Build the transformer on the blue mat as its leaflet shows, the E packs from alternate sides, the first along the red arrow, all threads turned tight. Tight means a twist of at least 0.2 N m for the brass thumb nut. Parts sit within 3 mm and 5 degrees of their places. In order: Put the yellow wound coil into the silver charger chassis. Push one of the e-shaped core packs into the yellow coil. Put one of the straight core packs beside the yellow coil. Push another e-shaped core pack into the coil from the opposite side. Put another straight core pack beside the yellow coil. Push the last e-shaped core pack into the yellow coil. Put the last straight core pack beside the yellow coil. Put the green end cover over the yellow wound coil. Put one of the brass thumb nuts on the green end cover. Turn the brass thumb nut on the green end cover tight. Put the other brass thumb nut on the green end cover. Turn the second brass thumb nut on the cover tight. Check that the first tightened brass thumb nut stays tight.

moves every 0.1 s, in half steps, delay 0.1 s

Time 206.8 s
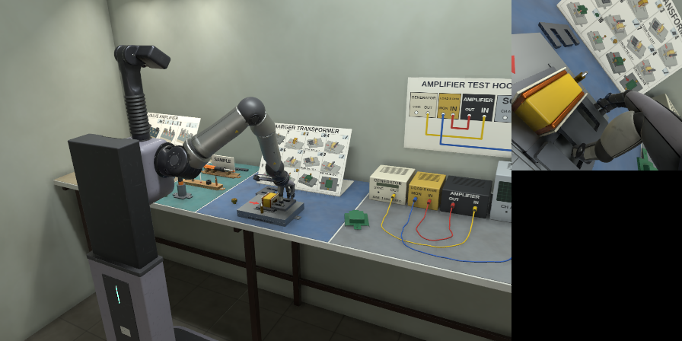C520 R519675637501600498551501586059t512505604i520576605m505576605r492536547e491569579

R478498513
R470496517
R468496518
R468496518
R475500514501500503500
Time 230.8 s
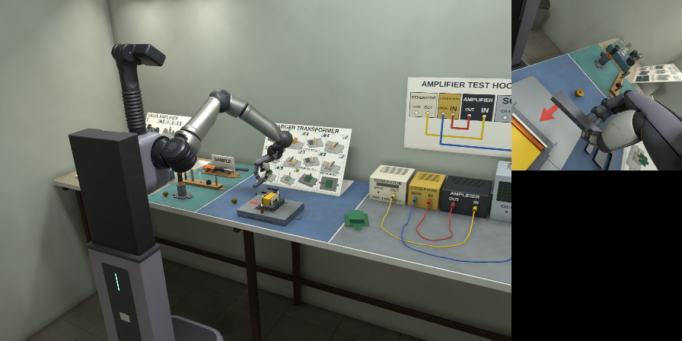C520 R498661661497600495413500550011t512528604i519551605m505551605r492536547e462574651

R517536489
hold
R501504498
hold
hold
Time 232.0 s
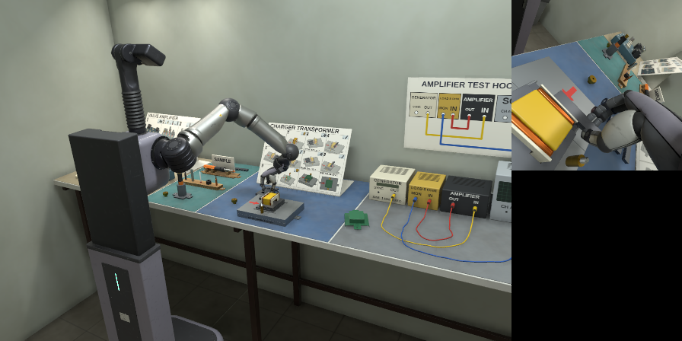C520 R503673658497600496415500552011t513528604i519551605m505551605r492536547e469582650

R501520498t501513496i499493498m500493497
R498512499t500504499i500498499m500498499
Rt500499500i500501500m500501500
R498500499t500498500i500502500m500502500
Rt500497500i500503500m500503500
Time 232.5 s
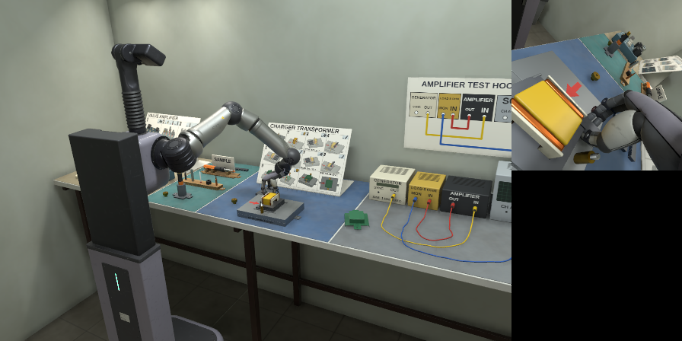C520 R503677658496600496415499553013t512526604i520552605m505552605r492536547e471585650

Rt500496500i500504500m500504500
hold
Ri500503500m500503500r500499503
Rr500499504
Rr500499504
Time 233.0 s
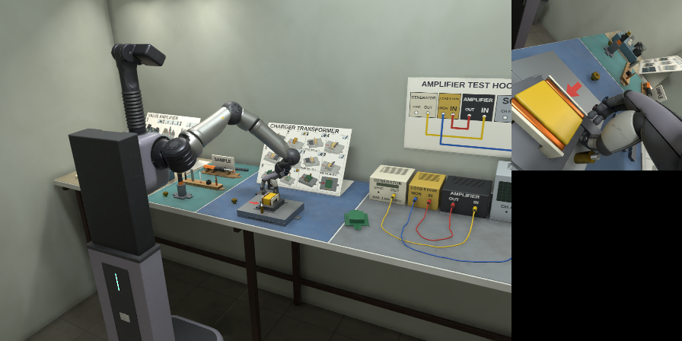C520 R503677658496600496415499553022t512522604i520556605m505556605r492536547e471586650

Rr500499505
Rr500499504
Rr500499503
hold
hold
R500480504503498499500
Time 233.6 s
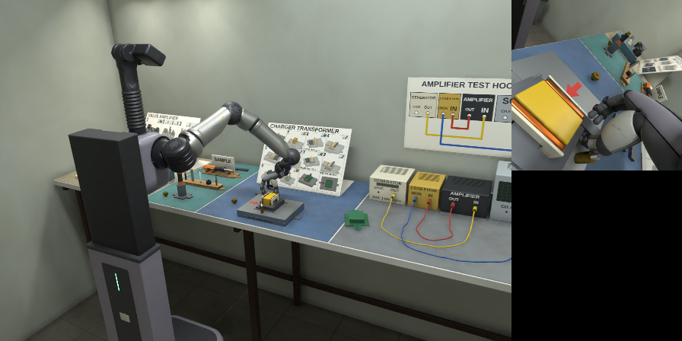C520 R503677658496600496415499553023t512522604i520557605m505557605r492534554e471586650

R505466515506498496500r500500501
R509466544507498494500
R512482571507498494500
R509506574506498496500
R503524555
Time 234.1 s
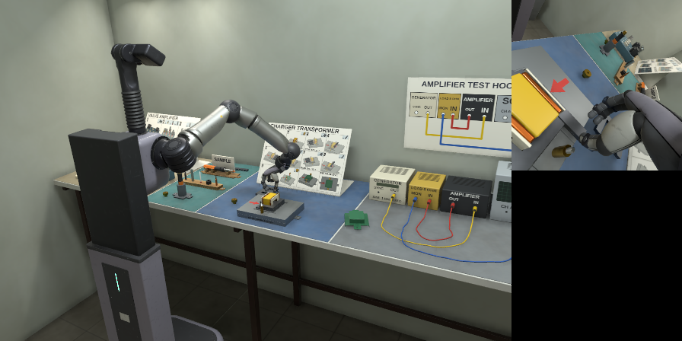C520 R505672665499600499414499551023t512522604i520557605m505557605r492534555e469584651

R495526524
R488518498
R482508480
R479502471
R476498466
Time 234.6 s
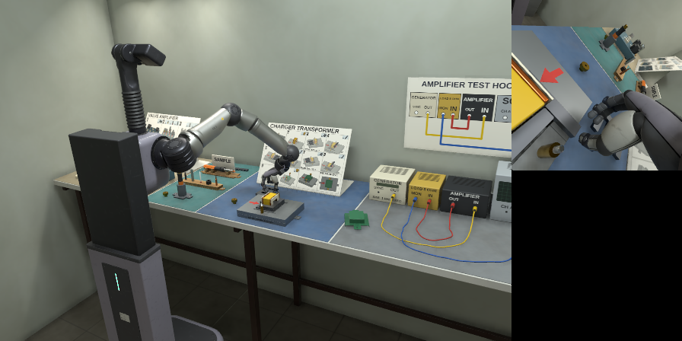C520 R504677669499600501414499551023t512522604i520557605m505557605r492534555e469587652

R477498464
R475498463t501499500e496478492
R476498466
R482498474
hold
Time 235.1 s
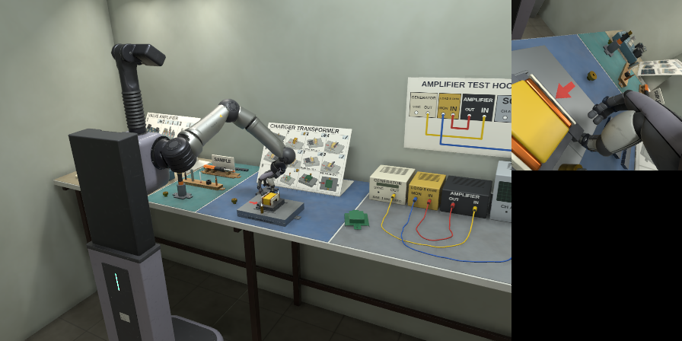C520 R500677662500600501414499551024t512521604i520557605m505557605r492534555e468583651

R496498494
hold
hold
R503484510501506498500
R507474522501512498500
R508472531503524497500
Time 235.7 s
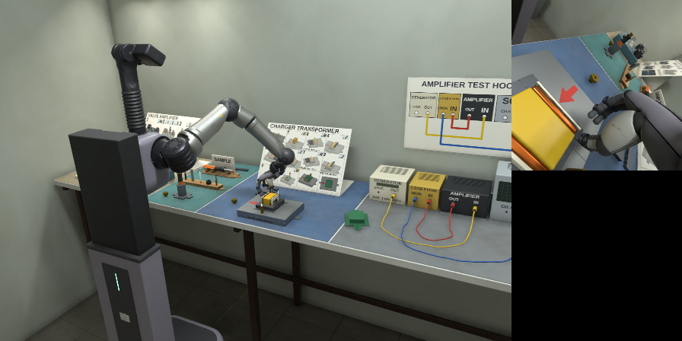C520 R499676661500600501414499552024t513521604i520557605m505557605r492534555e468582651

R503482533505536498500
R499492532508544496500
R497498531508548496500t500496500i500505500m500505500
R496498533508550495500t500487500i500513500m500513500
R496498533508550496500t500479500i500521500m500521500
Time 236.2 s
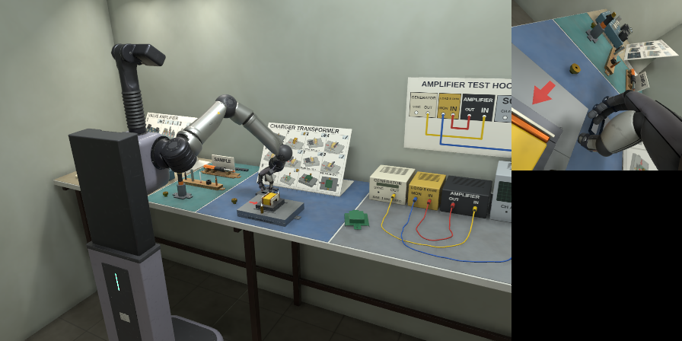C520 R500673667502600504429499570025t513520604i520558605m505558605r492534555e466578650

R496498533510550497500
R497498531510550497500m500511500
R497498531511550498500
R497498531511550498500
R497498531511548500500
